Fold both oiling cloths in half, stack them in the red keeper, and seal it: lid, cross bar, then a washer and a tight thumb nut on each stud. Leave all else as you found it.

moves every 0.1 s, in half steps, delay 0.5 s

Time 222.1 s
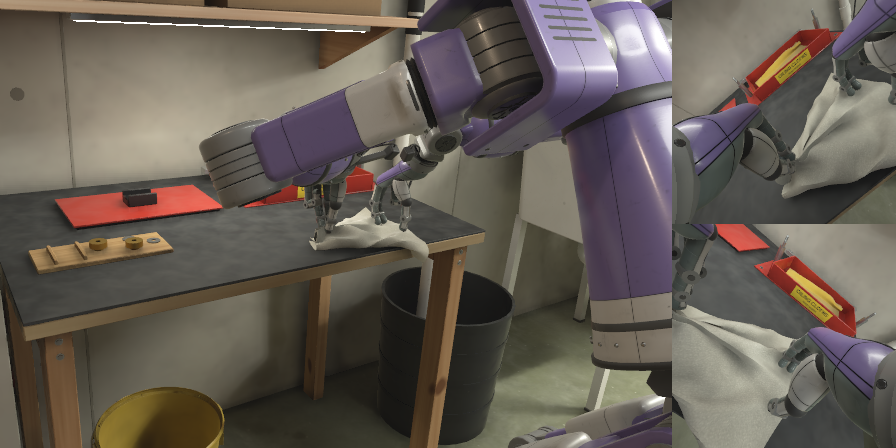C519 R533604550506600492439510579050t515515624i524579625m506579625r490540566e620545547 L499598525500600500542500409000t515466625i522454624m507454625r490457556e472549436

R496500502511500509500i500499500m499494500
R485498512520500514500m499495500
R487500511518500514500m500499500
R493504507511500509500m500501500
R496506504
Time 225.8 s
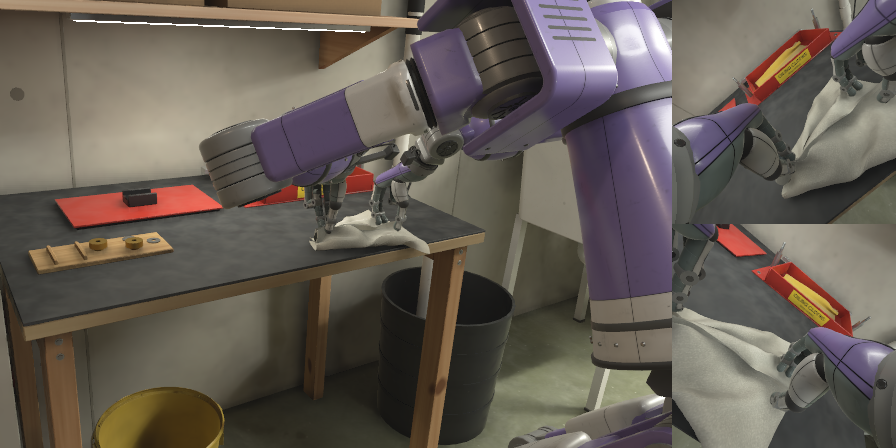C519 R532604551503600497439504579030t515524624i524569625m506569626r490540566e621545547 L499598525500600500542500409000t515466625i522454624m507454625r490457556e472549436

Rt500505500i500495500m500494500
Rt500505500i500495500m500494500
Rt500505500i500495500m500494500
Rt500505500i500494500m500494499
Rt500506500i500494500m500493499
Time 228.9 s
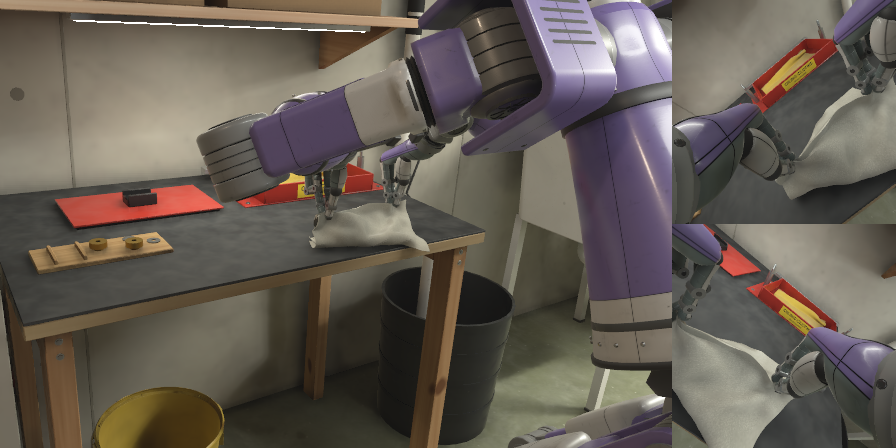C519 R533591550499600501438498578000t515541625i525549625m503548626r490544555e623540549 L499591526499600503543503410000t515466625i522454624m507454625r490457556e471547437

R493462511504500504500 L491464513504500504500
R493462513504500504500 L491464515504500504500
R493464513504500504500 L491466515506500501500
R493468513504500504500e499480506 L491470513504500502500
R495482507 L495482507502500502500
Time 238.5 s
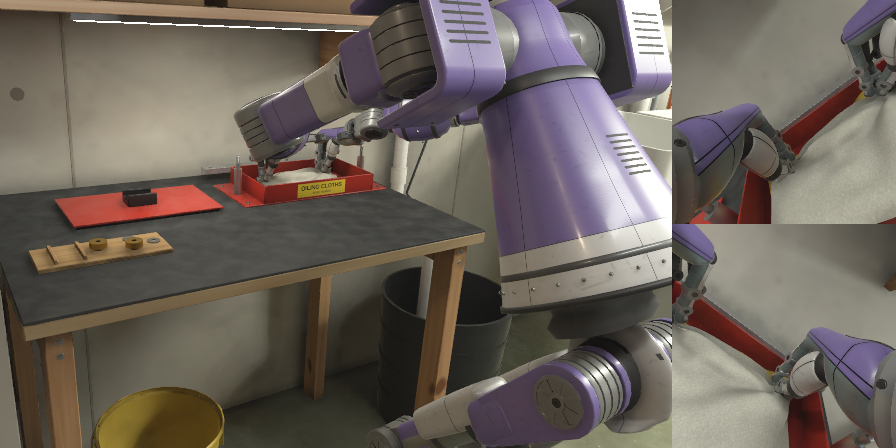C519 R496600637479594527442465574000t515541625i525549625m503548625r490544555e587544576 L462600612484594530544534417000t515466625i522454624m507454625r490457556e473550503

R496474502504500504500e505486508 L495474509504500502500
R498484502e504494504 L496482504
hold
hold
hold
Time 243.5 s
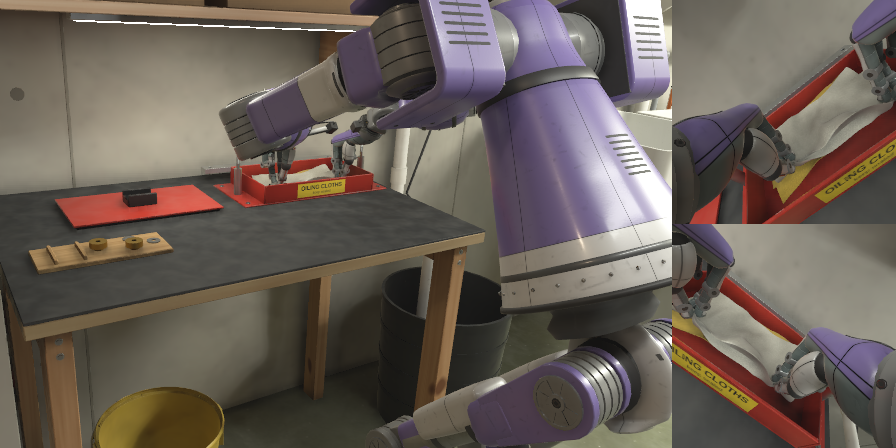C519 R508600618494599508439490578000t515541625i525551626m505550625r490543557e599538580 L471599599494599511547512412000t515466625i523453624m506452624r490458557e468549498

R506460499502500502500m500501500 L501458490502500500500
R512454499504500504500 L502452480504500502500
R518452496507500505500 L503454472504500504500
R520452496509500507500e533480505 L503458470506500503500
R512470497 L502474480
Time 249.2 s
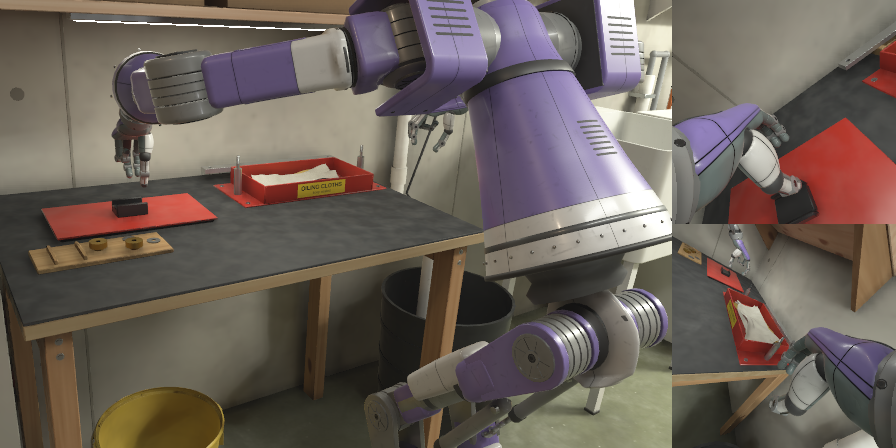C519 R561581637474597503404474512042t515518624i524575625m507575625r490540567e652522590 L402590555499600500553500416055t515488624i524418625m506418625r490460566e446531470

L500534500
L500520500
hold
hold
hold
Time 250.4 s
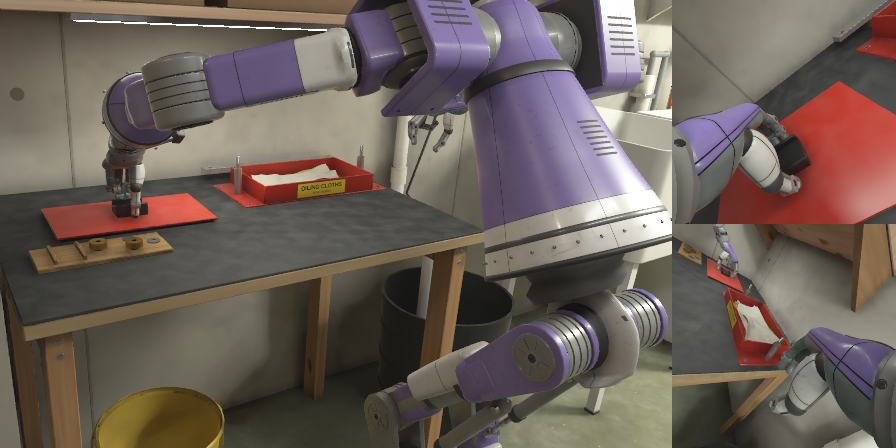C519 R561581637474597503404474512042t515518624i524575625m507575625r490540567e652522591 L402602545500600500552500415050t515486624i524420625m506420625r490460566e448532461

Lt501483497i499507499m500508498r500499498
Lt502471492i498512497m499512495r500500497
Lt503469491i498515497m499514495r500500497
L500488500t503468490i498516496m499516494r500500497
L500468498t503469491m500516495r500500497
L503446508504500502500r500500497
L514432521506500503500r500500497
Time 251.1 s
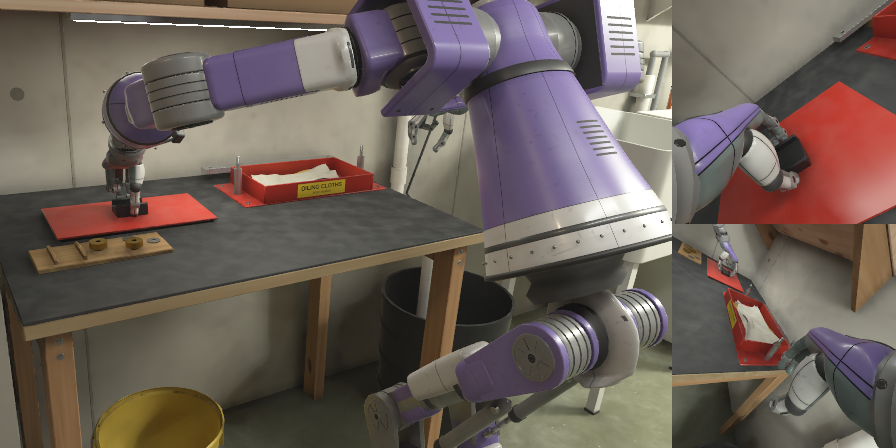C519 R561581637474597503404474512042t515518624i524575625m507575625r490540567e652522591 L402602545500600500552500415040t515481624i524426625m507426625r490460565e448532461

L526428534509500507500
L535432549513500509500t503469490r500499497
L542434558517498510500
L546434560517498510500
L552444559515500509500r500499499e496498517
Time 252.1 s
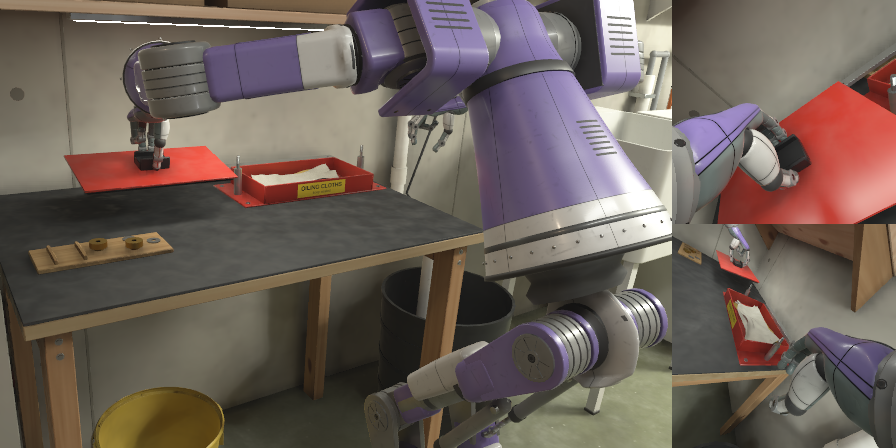C519 R561581637474597503404474512042t515518624i524575625m507575625r490540567e652522591 L412579558491599513553516416038t515480624i523427625m507427625r490459557e447527459

L578496556
L580498556
L578498554
L580498558e514520575
L578498556e518516575
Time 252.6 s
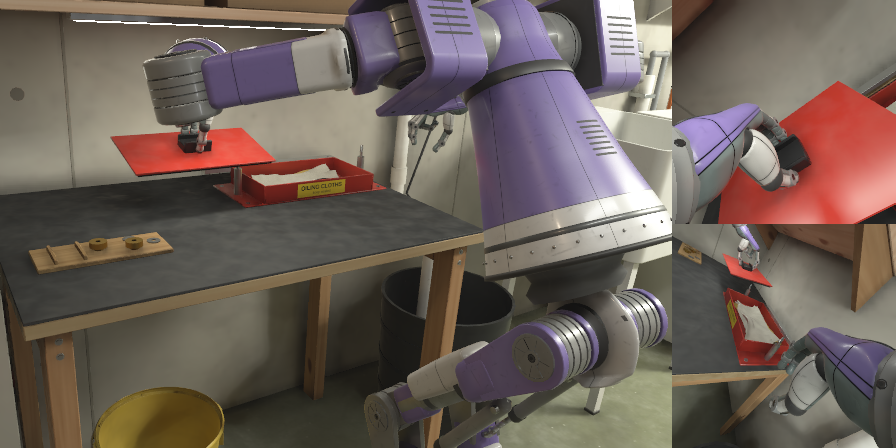C519 R561581637474597503404474512042t515518624i524575625m507575625r490540567e652522591 L431574575489598518552521417038t515480624i523427625m507427625r490458556e446532470

L578496554e524520576
L580496556e528518580
L578498556e532512579
L578496556e538510576
L580498558e544510578
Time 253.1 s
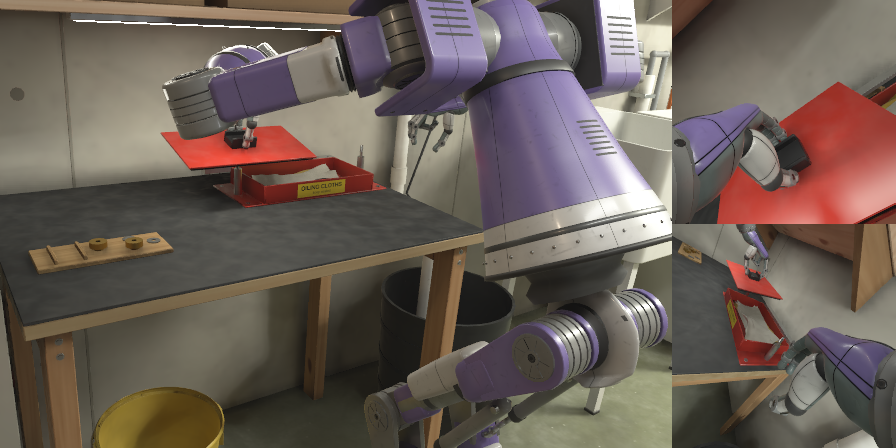C519 R561581637474597503404474512042t515518624i524575625m507575625r490540567e652522591 L453574591489598518552521417038t515480624i523427625m507427625r490458556e449540489

L565510550496500498500e541508566
L540532534487500491500e535508547
L516548520480500486500t501469490i499516496r500499500e527506531
L506556516478500484500e523504526
L503544512483502490500
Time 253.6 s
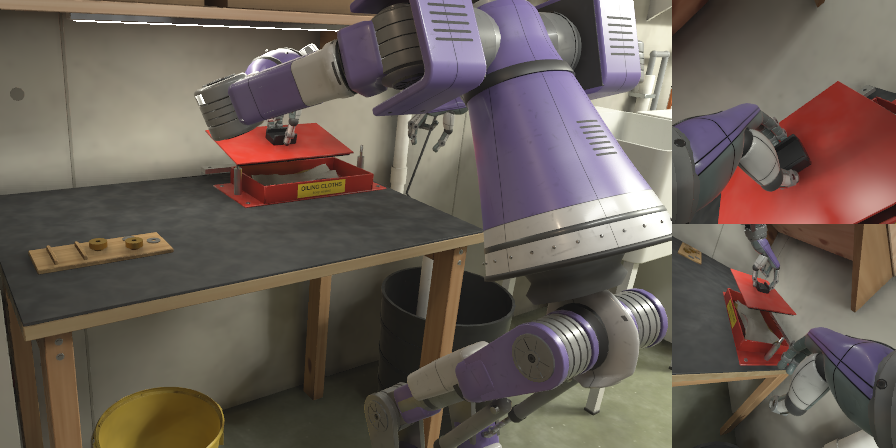C519 R561581637474597503404474512042t515518624i524575625m507575625r490540567e652522591 L474574606489598517552521417038t515480624i523427625m507427625r490458556e457544510

hold
L500498500500500498500
hold
hold
L500506498500496500500
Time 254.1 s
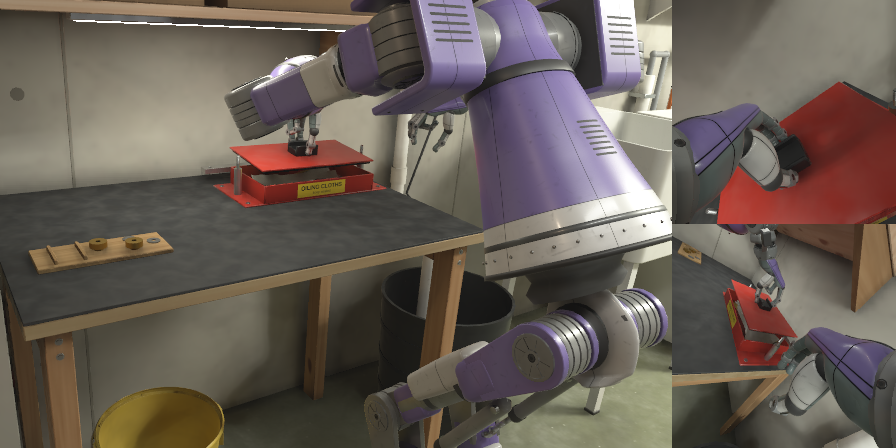C519 R561581637474597503404474512042t515518624i524575625m507575625r490540567e652522591 L484585615498600504554505416038t514480624i524427625m507427625r490457556e467546523

L500512498498492500500t504469490
L502514498
L502512500
L500514500
L500512500
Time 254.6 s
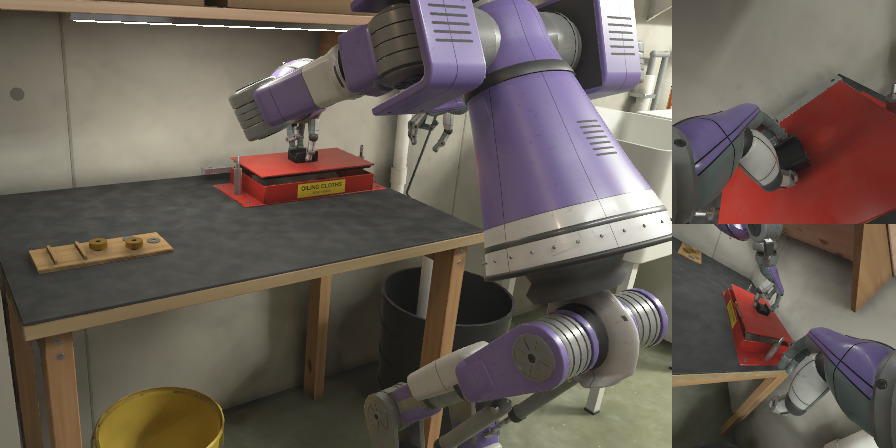C519 R561581637474597503404474512042t515518624i524575625m507575625r490540567e652522591 L485587615500600500553500415038t514480624i524427625m507426625r490457556e468546524

hold
hold
L500504500t503476494i499512498m499513496
Lt501492499i500504500m499504499
L500504498t500501500i500499500m500499500
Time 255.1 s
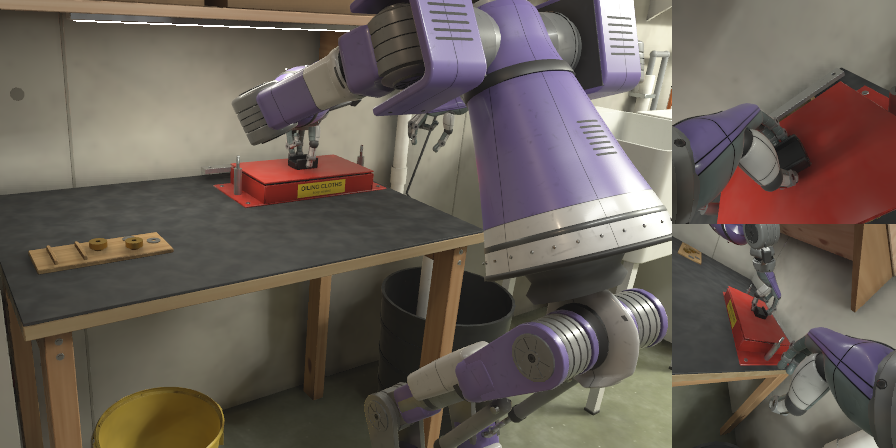C519 R561581637474597503404474512042t515518624i524575625m507575625r490540567e652522591 L485592615500600500556500417038t515480624i524427625m507426625r490457556e469548525

Lt500501500i500499500m500499500
Lt500501500i500498500m500498500
Lt500502500i500498500m500498500
Lt500506500i500494500m500495500r500501502
Lt500505500i499494500m500494500r500501505
Lt500503500i499494500m500494500r500503506
Lt501500500r500502506
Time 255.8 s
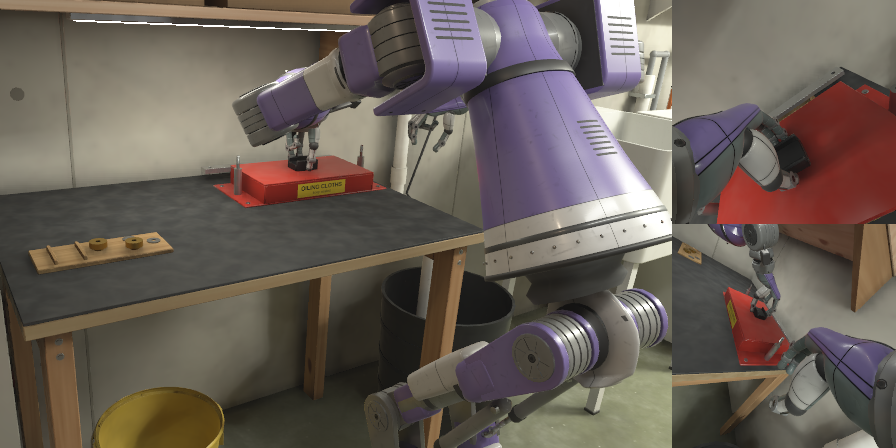C519 R561581637474597503404474512042t515518624i524575625m507575625r490540567e652522591 L485593615500600500556500417042t514482624i524425625m507425625r490457556e469549524

L500498500i499497500r500501505
L500476500
R498500498500502500500 L496452500t500499500i500501500m499501500r500500502
R485500493498514496500 L480446498i501504500m500503500
R470502487497528494500 L459456494m500503500e475472491
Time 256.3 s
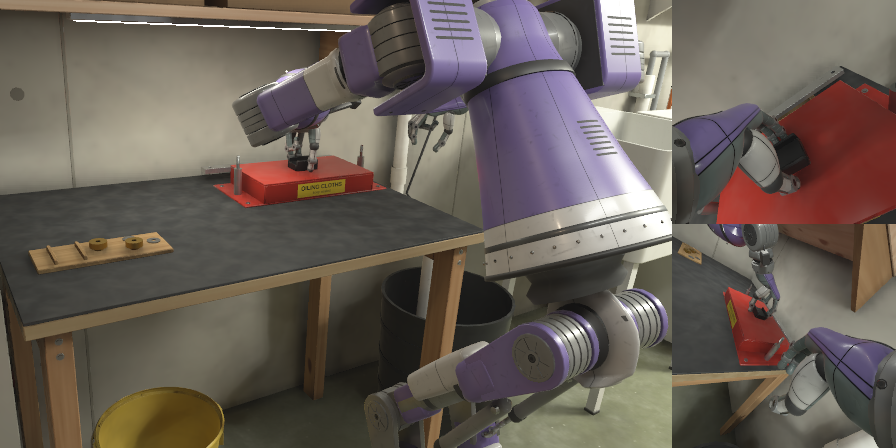C519 R561581637474597503404474512042t515518624i524575625m507575625r490540567e652522591 L485593615500600500556500417053t514487624i524419625m507419625r490459560e469549524

R462500484497532494500 L435472491502500500500e469476477
R460498484498532496500 L418488488502500502500i500501500e468486467
R460498484498534496500 L408496487
R462498484497534494500 L410498487502502502500
R463496488497536494500 L408494485
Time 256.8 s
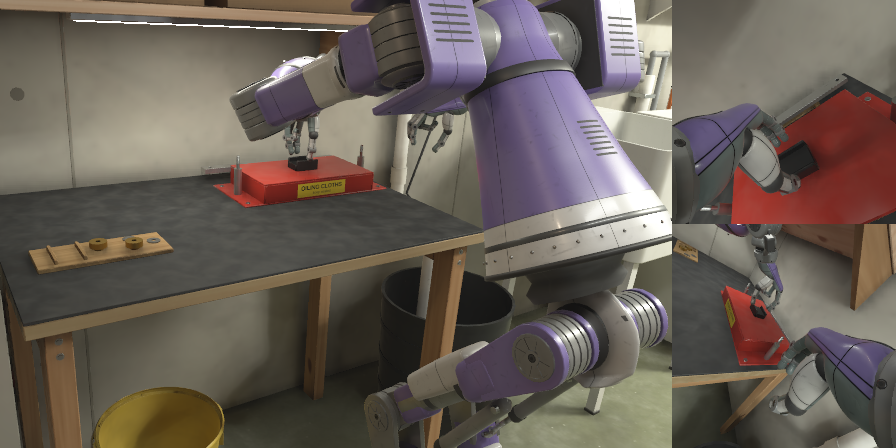C519 R560581636476597504404475516042t515518624i524575625m507575625r490540567e652521591 L483585615500600500556500417053t515486624i523418625m506418625r490460566e468546525

R463500492497536494500 L408496485
R463500494498534496500 L410498489502502500500
R459500496500534496500 L411504495502502502500
R448500501500530496500e435512531 L417518513502500502500
R433500509500524498500 L431534533
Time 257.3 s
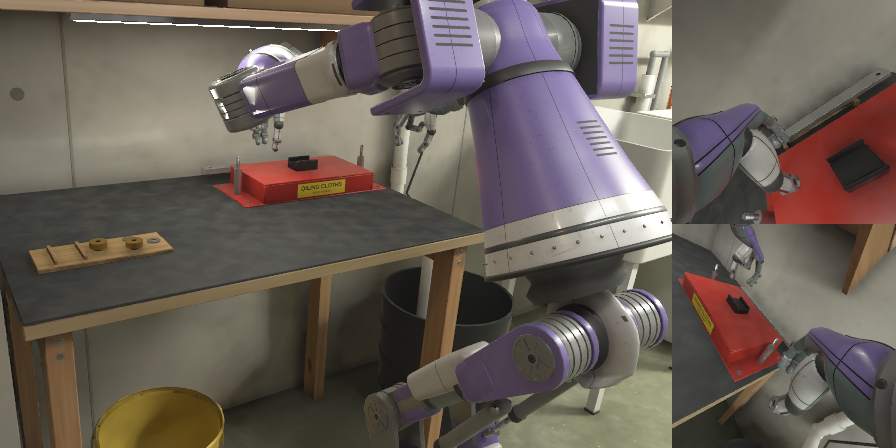C519 R550581632482598508413481545042t515518624i524575625m507575625r490540567e648521594 L461581612499600501556502417050t515486624i524420626m506420625r490460566e460541517

R426502522500520498500 L449542548
R424504528500516500500 L461546552
R421504534500514500500 L478532538
R418504543500512500500e405504514 L494514517
R419508553500512500500
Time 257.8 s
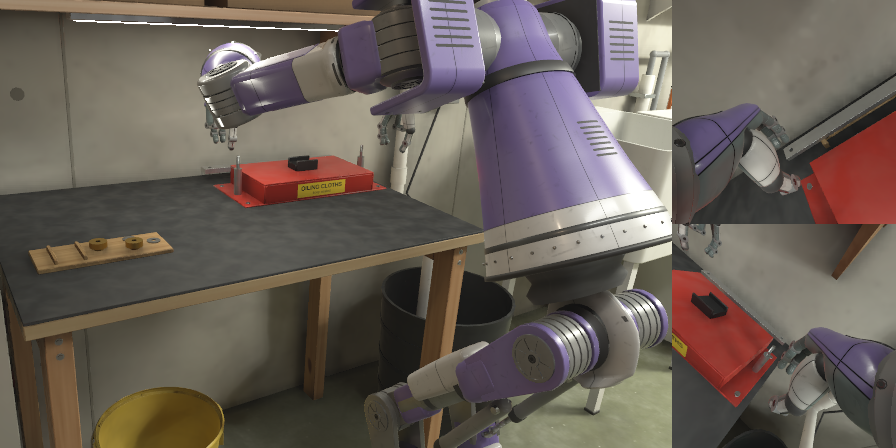C519 R538581631490599510431485571042t515518624i524575625m507575625r490540567e635525601 L437582611498600502555503416050t515486624i524420626m506420625r490460566e457539514

R430516566498508498500 L498502504m500495500
R446526578494504497500 Lm500494500
R461528587493502495500 Lm499492500
R470526582493500495500 Lm499491500
R475524571496498496500 Lm499490500
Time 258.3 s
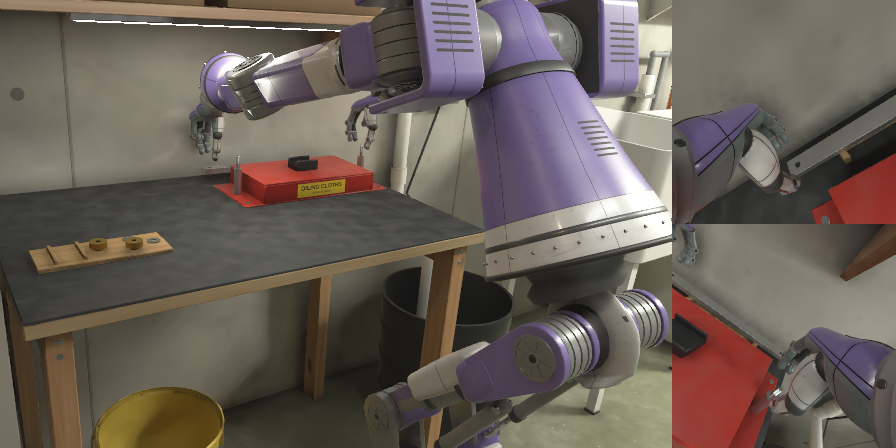C519 R517582639492599511443487581042t515518624i524575625m507575625r490540567e610528607 L428591620498600503555503416048t515486624i524420626m506425625r490460566e466538528

R478522563496498498500 Lm499489500
R487516546 Lm499489500
R495508525 Lm500488500
R499504510502500500500
Lm500488500
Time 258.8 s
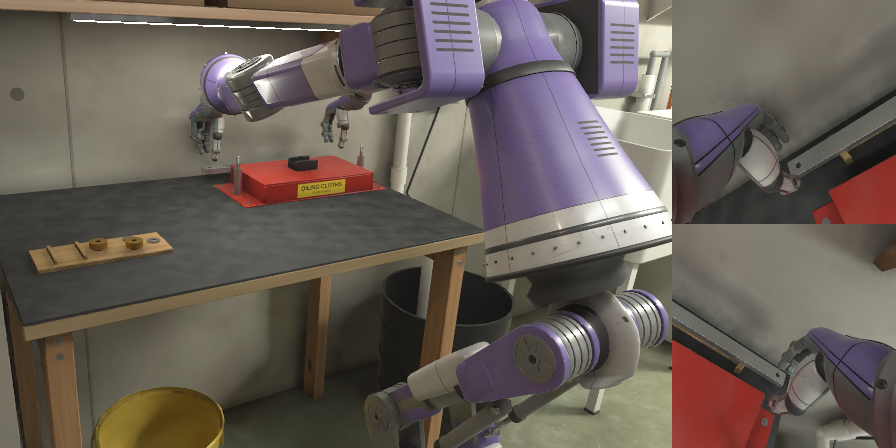C519 R503587659497600505446494584042t515518624i524575625m507575625r490540567e586530605 L427591620497600504555505416047t515486624i524420626m506426625r490460566e466538527

Rm499503500 Lm499488500
R499516506 L497512506t500499500i500501500m500498500
R495540511m499504500 L495534509t500491499i500504500m500504499r500500499
R495554511m500505500 L493552509t501480497i499510499m500509498r500500497
R497552510 L497552508496498496500t502470493i499516498m499513496
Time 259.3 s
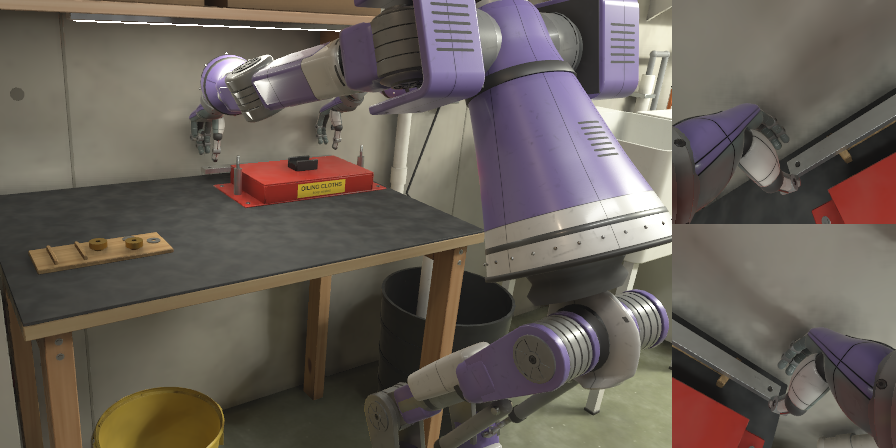C519 R500590667498600503445496584041t515518624i524575625m507573625r490540567e573531600 L428591620497600504555505416049t515485624i524420626m506423625r490460566e466538527

R499536508m500511501 L501536506t500505501i501500500m500494501r500500502
R501518506m500515501 L502520504t500516503i501494501m500489503r500500503
Rm500519502 Lt500522504m500488503
R502506504m501521502 L501510506t500510501m500491501
Rm501523501 Lt500501500m500493500
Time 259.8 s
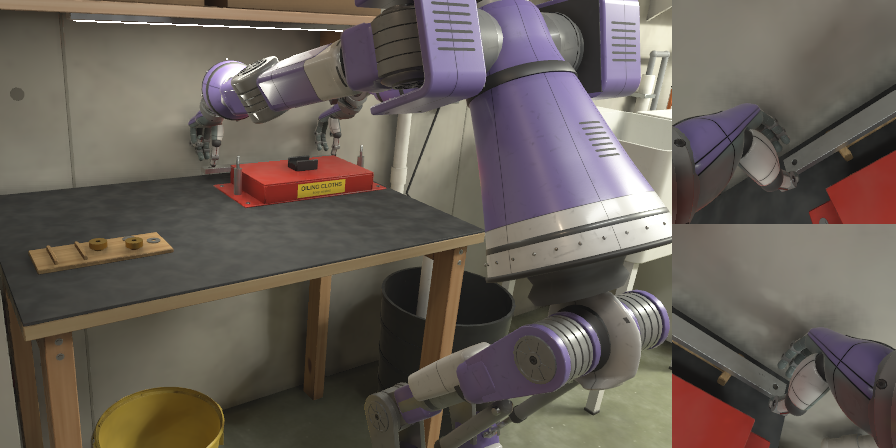C519 R500597668497600504445495584039t515518624i524575625m506568624r490540567e568534597 L427596620497600504555505416034t515477624i524425625m506430624r490460565e469539530

R497508506498500498500t500503500i500498500m501518501 L495508507t500490500i500506500m500505500
R495508507498500500500m501520501 L495506509500500500500t500492500
R498508504m501525502 Lt500493500i500506500
Rm502530502 L497512508498500498500t500494499i500506499m500507499
Rt501505500m502534502 L497510508i500506500m500507500
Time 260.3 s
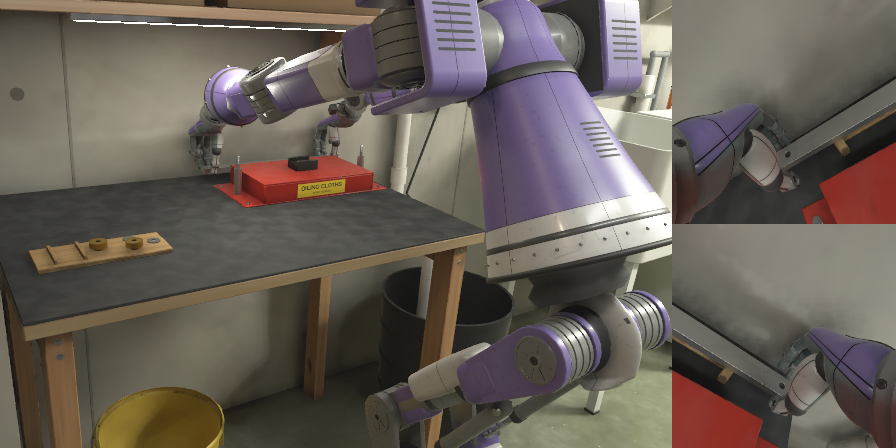C519 R499601669496600507446492584036t515518624i524575625m506564624r490540567e563536594 L427600620497600504556504417044t515485625i524425626m506425626r490460566e471540532

R495510509498500498500t501506500m502537502 Lt500496500i500506500m500506500
Rt501507500m503539501 Lt500499500i499500500m500501499
R496508504t501510499 Lt500495499i499500499m500501498r500500498
Rt501510499m504541501 Lr500500497
Rt501512498m504541501 Lt500493498i500504499m500504499r500500497
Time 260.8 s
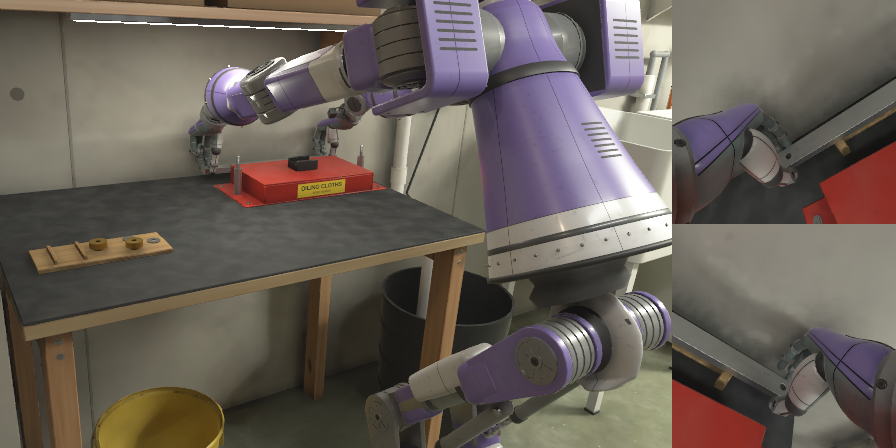C519 R498601670492599512448485584034t514517625i524573625m505557623r490540567e565538594 L427599620497600504556505417028t515475625i524431626m506431626r490460566e471540532

Lt500494499r500500497
R493514511498500498500t500513498m505540501 Lr500499498
Rt500514498 Lr500499498
Rt500514498m505540502 Lt500493499
R493512509498500498500m505540502
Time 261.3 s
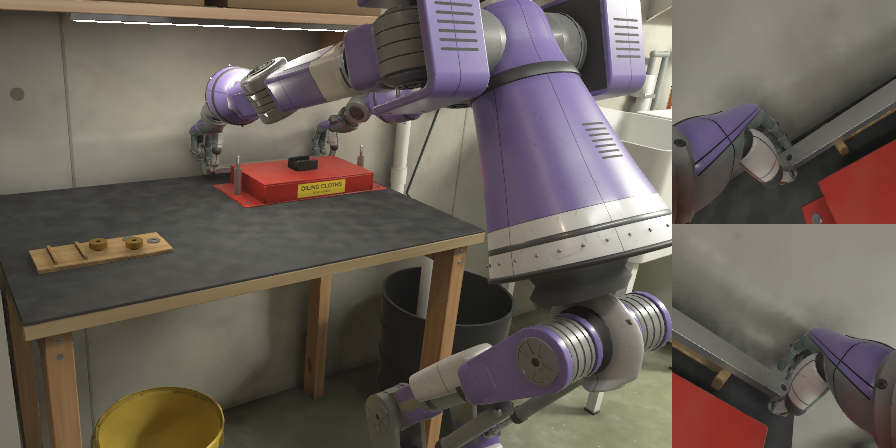C519 R497602671490597520446478581033t515515625i524572625m505554622r490540567e567539595 L428599620497600504556505417025t515474625i524433625m506433625r490460565e471540532

Rt500514498
Rt500515499i500503501m505540503
R495510509498500498500t500514499m504541503
Rm504540502
R493508513495500494500i500499499
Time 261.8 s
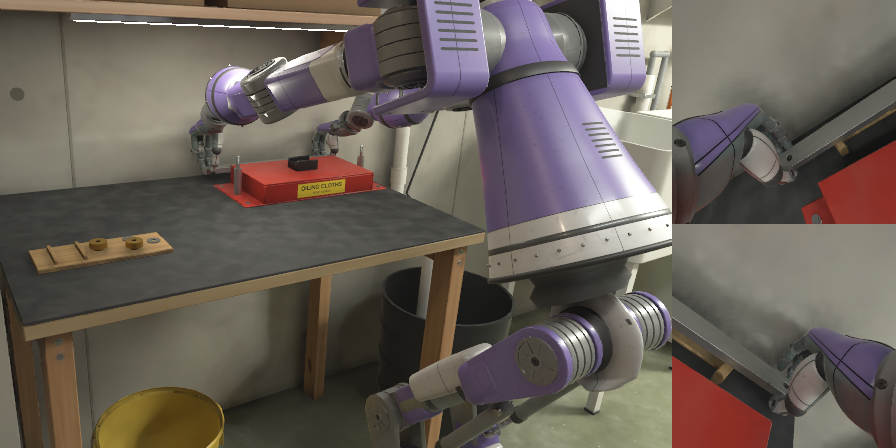C519 R497603672488596526444472578029t516518624i524571625m505552621r490540567e570541596 L427599620497600504556505417024t515474625i524434625m506434625r490459561e471540532

R495508507500500500500t501506499
Rt502502500m502533500
Rt503499501
Rt503494502 Lt500492498
Rt503491502m501528499 Lt501485496i499507499m500506498
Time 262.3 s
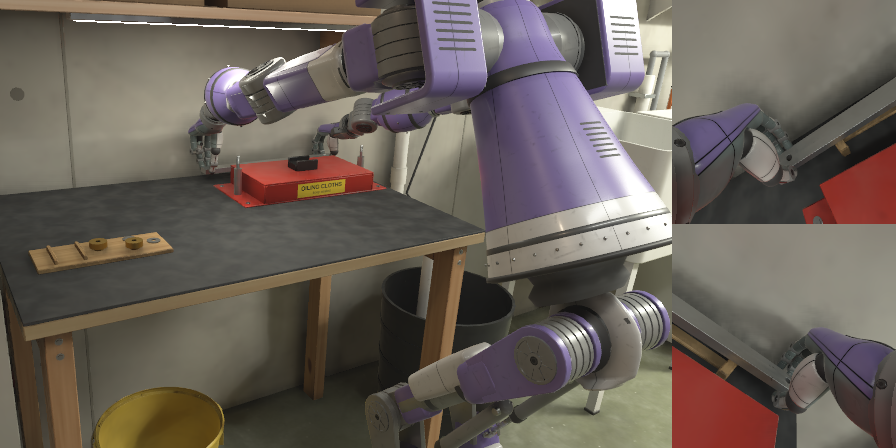C519 R497603671485594531446466577025t514527624i524574626m507559622r490540567e575542598 L427599620497600504556505417024t515474625i524434625m506434625r490459561e471540532

Rt503489502m500528500 Lt502478493i499510498m499510497r500499498
Rt503486503 Lt502477493i498511497r500500497
Rt503484503m499529500 Lr500499497
Rt503482503 Lt501479493r500499497
Rt504479503m498528499 Li499510497
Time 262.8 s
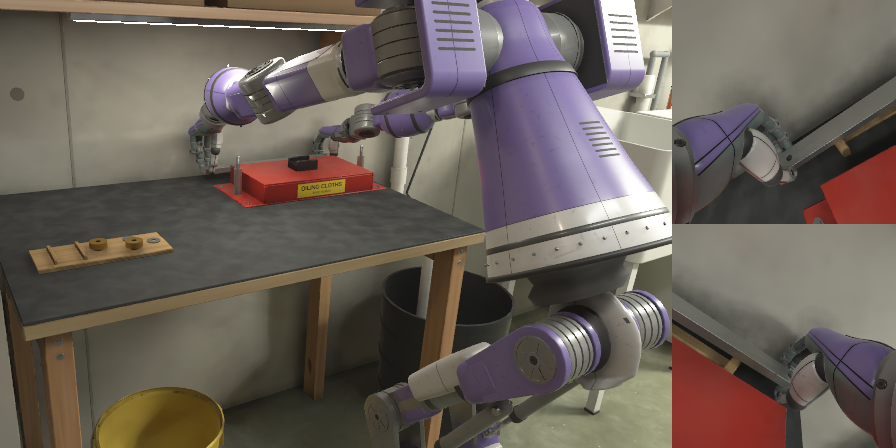C519 R497604671482592534448462577022t514533622i524573625m507568624r490540567e578544598 L427600620497600504556505417024t515474625i524434625m506435625r490459561e471540532

R495500511t504477503m498528499
R499498508t505475503
R501498506t506473503m498528499
R502498504t505473502
R502500502t504474502
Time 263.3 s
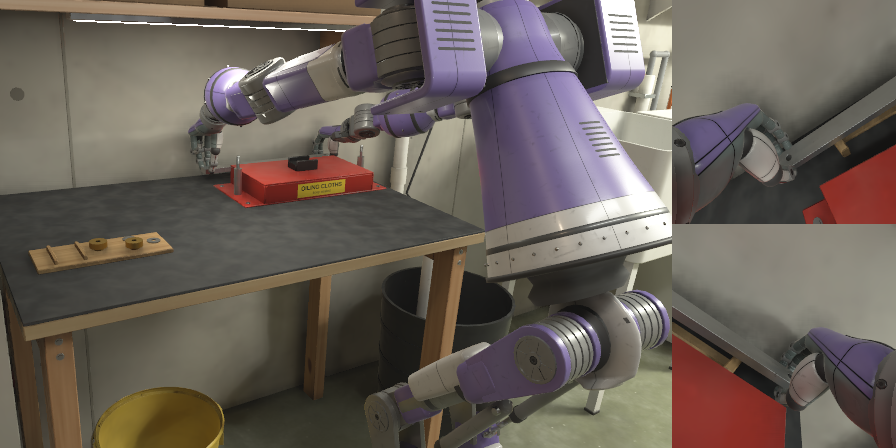C519 R497604671482592534448462576023t514533622i524573625m507569625r490540567e578544598 L427600620497600504556505417022t515473625i523435625m506435626r490458557e471540532

R504502500t503476502
R504502502t502477501
R502504504t501479501m500517500
Rt499480500m500516500
Rt498481500m500514501
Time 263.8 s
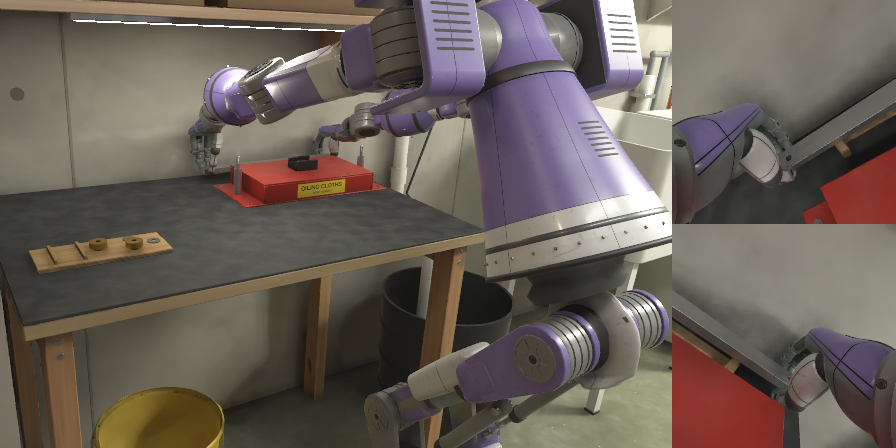C519 R498603670483592534447462576032t517526623i524573625m506574625r490540567e580544599 L427600621497600504556505417022t515473624i524435625m506435626r490457556e471540532

Rt497482500m501512501
Rt496483500m501511501
Rt496485500m501510501
Rt495486500m501509501
Rt494487500m501507501
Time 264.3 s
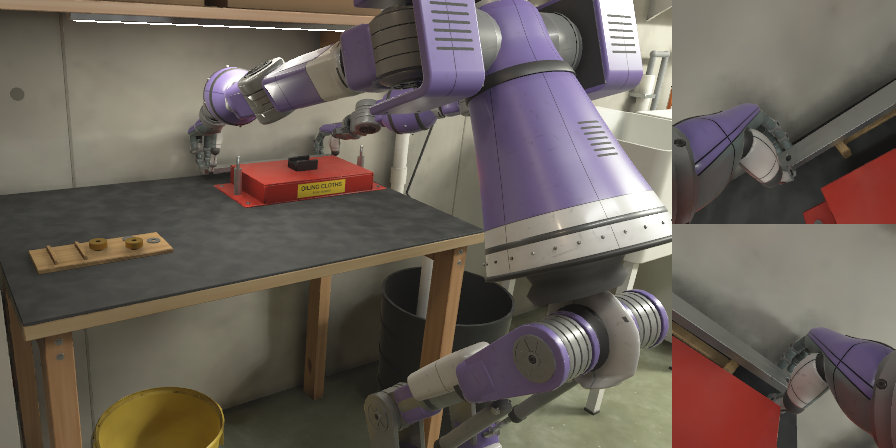C519 R498602669484593532447465577042t519519625i524573625m505579625r490540567e581543600 L427600621498600504555505417022t514473624i524435625m506435626r490457556e471540532

Rt494488500m501506501 Lt503478493
Rt494490500m501505501
Rt493491500m502504501
Rt493493500m502503501
Rt493494500m501503501
Rt493495500m501502501
Rt493496500m500501501
Rt494497499m501500500
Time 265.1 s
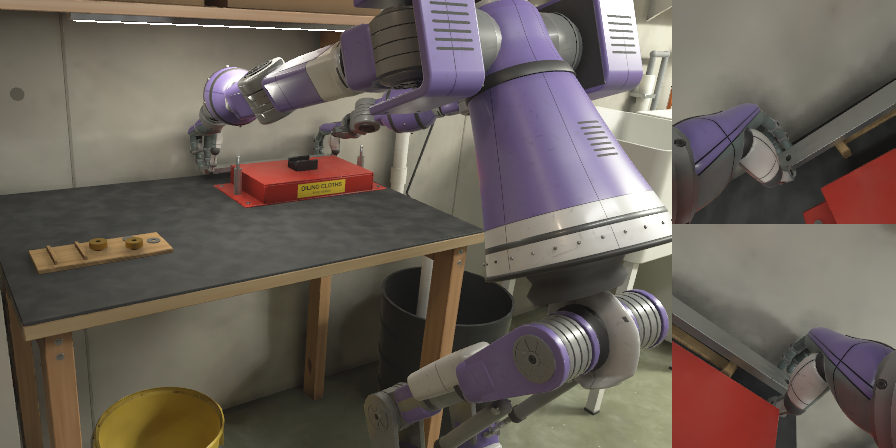C519 R498602669484594531447465577045t517515625i524573625m506578626r490540567e581543600 L426600621498600504555505417022t514473624i524435625m506435626r490457556e471540532

Rt494498499m500499499
R507510505498500496500t498501499m500497498r500500499 Lt502486497i499506499m500506498
R509508505493500495500t500508499i500498500m499494498r500500498 Lt501497500i500501500m500502500
R511506505489500493500t501514498i499495499m499492498r500500497 Lt500501500i500499500m500499500
R508502503487500493500t500501500i500502500m499501500r500500499 Lt500501500i500498500m500498500
R502498502487500493500m500503501r500500501 Lt500501500i500498500m500498500
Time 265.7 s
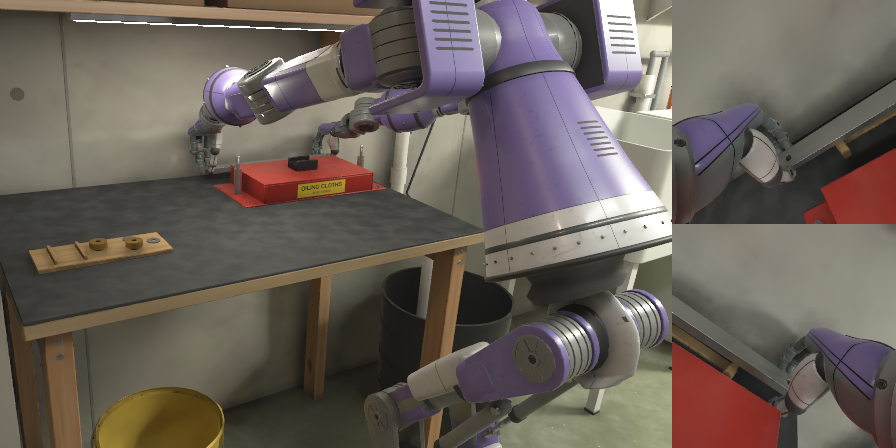C519 R497602669484594531447466577045t515515625i524573625m507577627r490540567e580542600 L426600621498600504555505417022t514473624i524435625m506435626r490457556e471540532

R502496500485500493500m500504501r500500502 L500502498504500504500t500502500i500497500m500497500
R504496500485500493500 L502504496507500505500t500506500i500494500m500493500r500501502
R504498502485500493500m500502500 L502508496507500505500i500493500r500501505
R504498502487500495500m500503500 L504506498507502505500t501504500r500503506
Lr500502506
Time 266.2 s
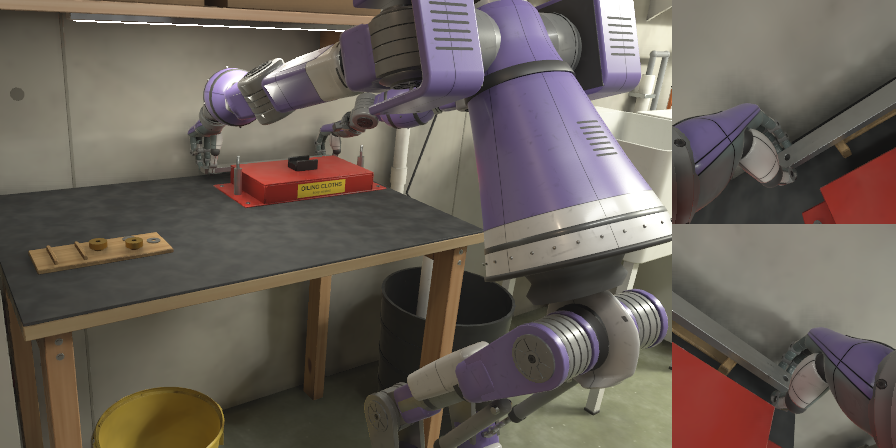C519 R499603669489597523446474580030t515525623i523570624m506570624r490540564e579540600 L426601621498600503556504417026t514475625i524434626m506434626r490457556e471540532

Rm500504500 L500502500502500500500r500501505
hold
hold
R500500502m500505500
hold
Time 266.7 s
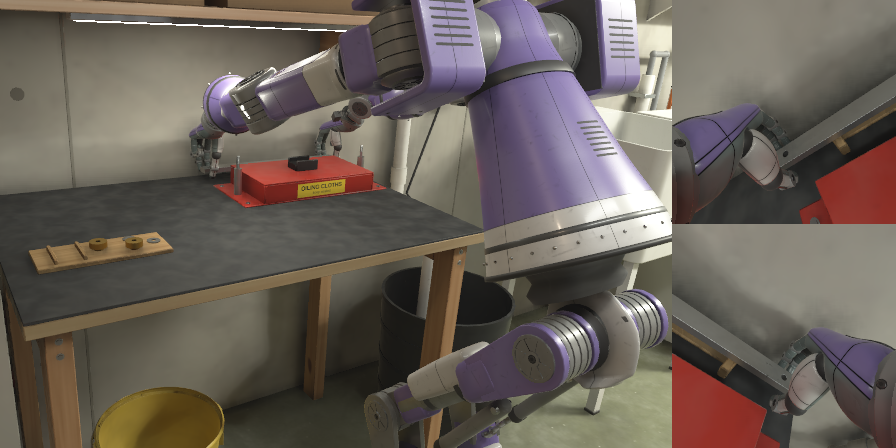C519 R500602668494599511445487582039t515519624i524574625m506573625r490540566e574538599 L427601620493599509555511417039t514481625i524426626m506426626r490459561e468544526

hold
L498502502
Rm499506501
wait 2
R498494504498500500500t500501500m500502500 L500498502t500498500i500502500m501502500
R495490507496502500500t500505500i500496500m500495500 L498496504502500500500t500494500i500506500m501506500
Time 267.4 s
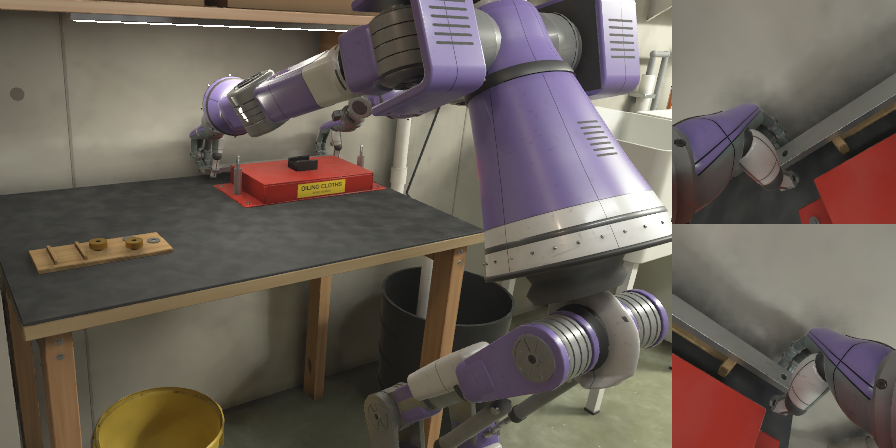C519 R500602668494599511445488583040t515519624i524574625m507573625r490540566e574538599 L427602620493599509555512417040t515481625i524426626m506426626r490460566e467544525

R495490507m500495500
Rt500504500i500496500m500495500 Lt500494500i500506500m500506500
Rt500504500i500496500m500495500 Lt500495500i500506500m500506500
Rm500495500 Lt500498500i500506500m500506500
Rt500499500i500496500m500498500 Lt500500499i500506499m500502499
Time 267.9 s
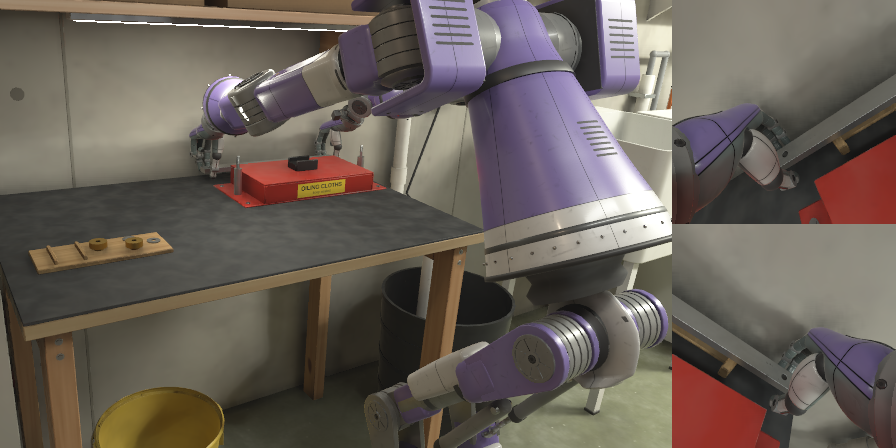C519 R500602668494599510445488583039t515520624i524574625m506572625r490540566e574538599 L427601621493599510555512417038t515480625i524427626m506427626r490460566e467544526

Ri500496501m500500499 Lt500493498i499503499m499504498
Lt501484496i499505498m499506497r500500498
Ri500495500 Lt502477493i498508497m499509496r500500497
Ri500493499 Lt502477494i499509497m500510496
Rt500502500i500498499 Li499510497r500500497
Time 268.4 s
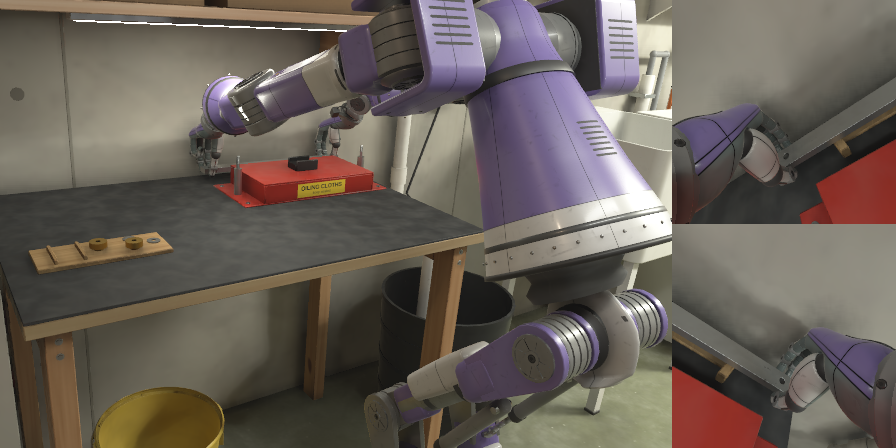C519 R499601669494599509446489583027t515524624i524568625m506565626r490540566e572537598 L427601621494599510555512417025t515475625i524435626m507435627r490460566e467544526

Rt501510498i499496498m500497499r500500499 Lt502479494r500500497
Rt501519496i498493498m500493498r500500497
Rt502522494i498490497m500492497 Lr500500497
Rt502520495i498489497r500500497
Rt502520495i499488497m500491497r500500497
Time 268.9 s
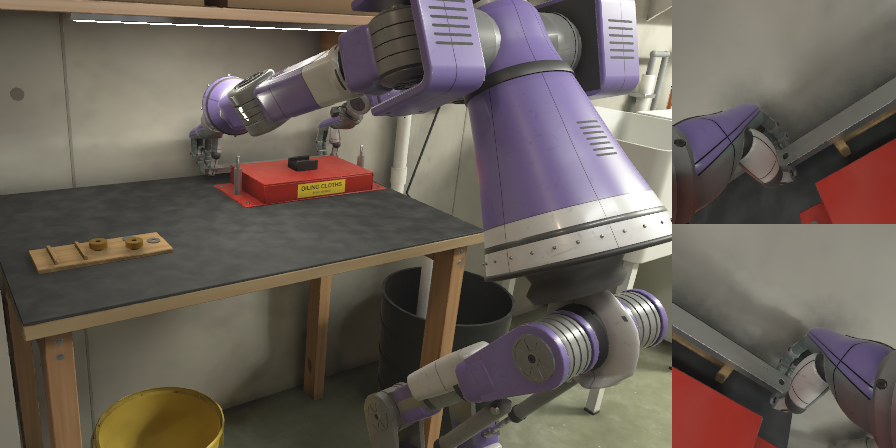C519 R499601669494599509446489583027t515522624i524562626m506565625r490540566e572537598 L427601621494599510555512417023t515473624i524436625m506435625r490460563e467544526

R498498502 Lr500499498
Ri498488496r500500497
hold
Rt502521494i498489496r500501497 Lr500499499
hold
R500488498 L502488500502500502500
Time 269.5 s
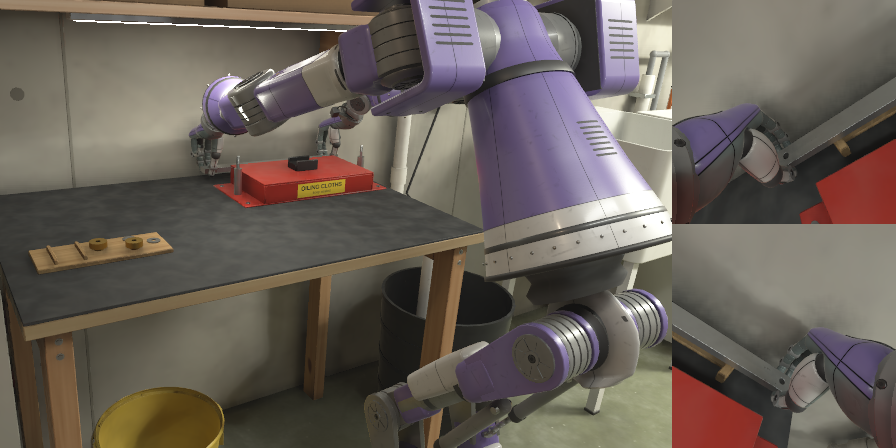C519 R500601669494599509446489583023t515525624i524563626m506563625r490540562e572537598 L427601621494599510555512417023t515473624i524436625m507436625r490460558e467544526

R501466494504500502500r500501498 L504466496504500504500r499499499
R509450487506500503500e557472530 L509450487506500503500
R516446478505500506500e568468531 L518446478506500503500
R527448465505500506500 L527450465506500503500
R539452448504500504500 L537454450506500503500
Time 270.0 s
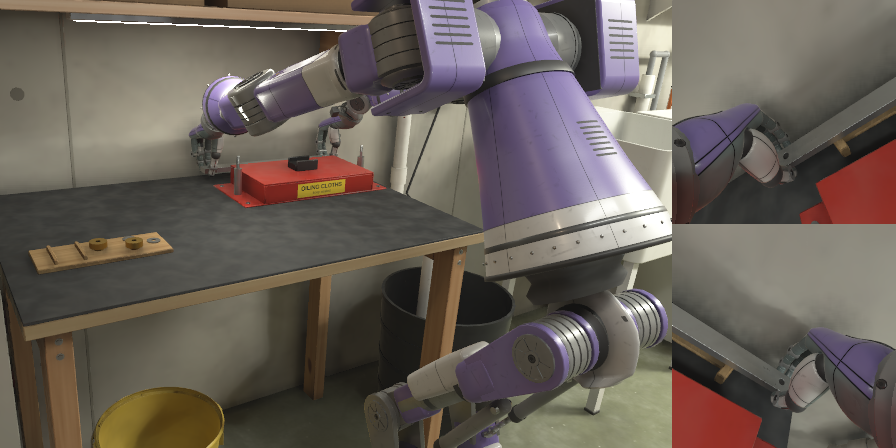C519 R499601669494599509446489583023t515525624i524562626m507563625r490541558e571537598 L427601621494599510555512417023t515473624i524436625m507436625r490458556e467544526

R546456439504500504500 L546456441506502503500
R548456437504500504500 L548458437504502504500e470498427
R546464439500500500500 L546466439500502500500e476492440
R544478441494500497500 L544480443495500494500e483492453
R540490444489500493500 L541492446489500491500
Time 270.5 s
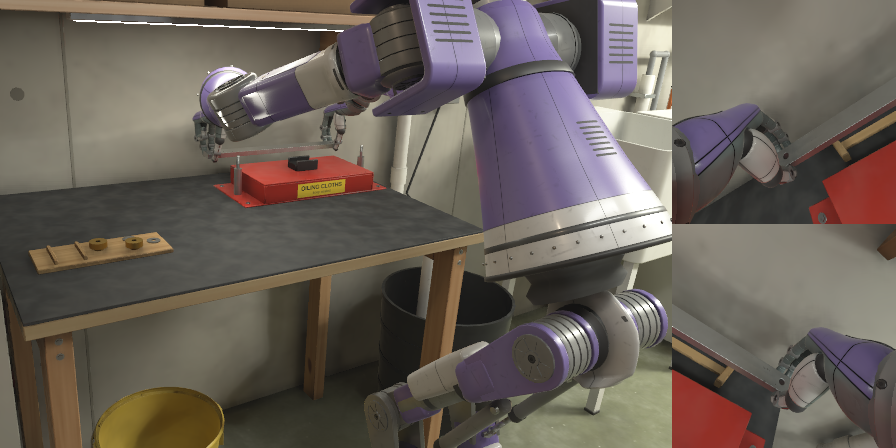C519 R503589665491599514446483583023t515525624i524562626m507563625r490542556e587531605 L430589616490598516555519418023t515473624i524436625m507436625r489457555e459545514

R539498448485500490500 L539500448485500490500
R528502463487500491500 L530504463487502491500
R512502483 L514504484
hold
L500500500
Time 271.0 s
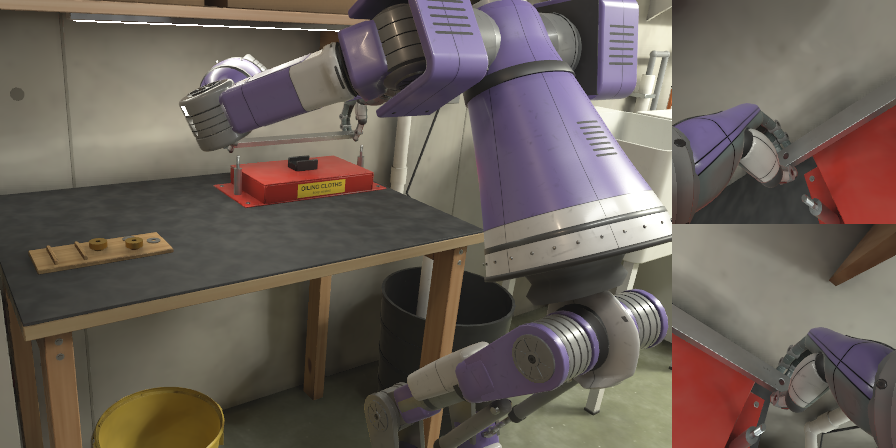C519 R515579648489598516447480583023t515525624i524562626m507563625r490542556e608527607 L442580600488598518554522419023t515473624i524436625m507436625r489457555e452545496

hold
R500500498 L500500500
R500506498e498492502 L498504500
R498510498e496498500 L498508500
R496508498 L498508498
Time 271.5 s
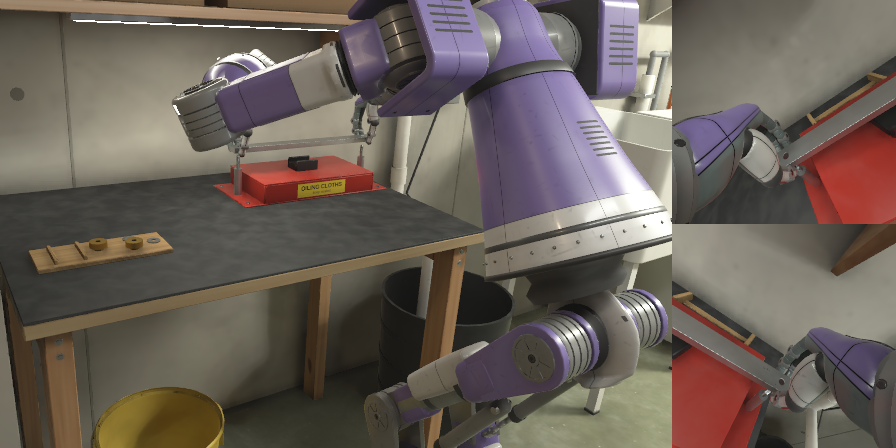C519 R522579640494599509447489584023t515525624i524562626m507563625r490542556e613526607 L449580592494599511554512417023t515473624i524436625m507436625r489457555e451544492

R498508498 L500508500
R500510498 L500510500
R500510500 L500508500500500500500
R500510500 L502508500
R500508500
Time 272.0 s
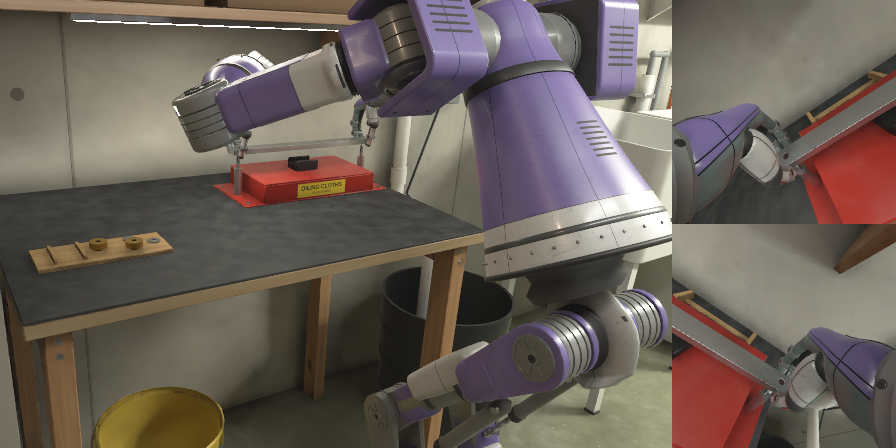C519 R521581639494599509447490584023t515525624i524562626m507563625r490542556e612526607 L448581592494599511554512417023t515473624i524436625m507436625r489457555e451545492

L500502500
hold
L500498500
hold
hold
